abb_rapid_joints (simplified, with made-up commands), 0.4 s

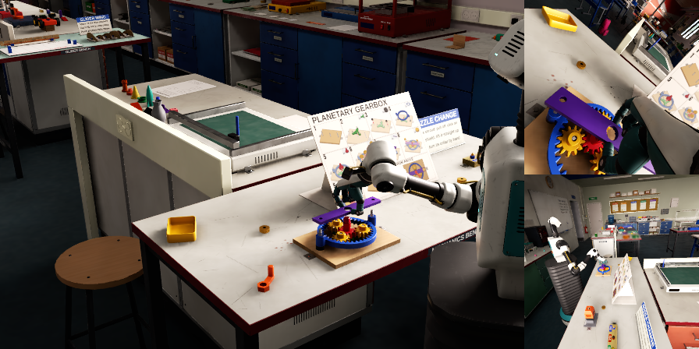R joints -3 45 129 16 -97 59, 390 -406 95, 0 0 -100, 77 -64 0, 19, tips 17 23 107, 17 69 108, 7 45 62, -10 43 56, -22 41 51. Torso joints 419. Base. Camera 170 1209 885, 26 -89 -38, -96 -27 -3
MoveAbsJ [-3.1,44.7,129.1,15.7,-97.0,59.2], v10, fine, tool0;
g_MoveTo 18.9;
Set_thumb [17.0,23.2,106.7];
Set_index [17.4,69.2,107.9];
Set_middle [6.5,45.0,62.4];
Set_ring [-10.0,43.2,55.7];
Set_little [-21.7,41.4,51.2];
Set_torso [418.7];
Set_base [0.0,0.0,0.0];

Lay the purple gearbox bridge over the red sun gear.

MoveAbsJ [-2.0,43.0,128.6,14.7,-97.7,57.6], v20, fine, tool0;
g_MoveTo 3.8;
Set_thumb [17.4,31.4,104.0];
Set_index [18.1,60.0,104.8];
Set_middle [6.6,45.0,62.3];
Set_ring [-10.2,43.5,55.5];
Set_little [-21.0,40.6,51.8];
